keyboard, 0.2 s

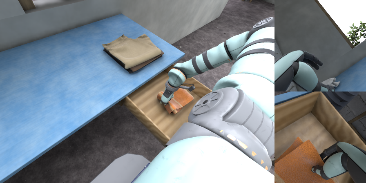R 220 601 382, 33 90 30, -65 45 -61, 5, tips 14 31 104, 18 49 105, 1 49 105. L -498 365 76, -21 64 74, 46 73 -50, 54, tips 12 -6 105, 18 -73 105, 3 -72 105. Base. Head -43 49. Camera 1356, 7 81 59, 100 -9 0

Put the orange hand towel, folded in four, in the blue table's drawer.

R> a7 f9 s7 i1 l1 x5 L> x1
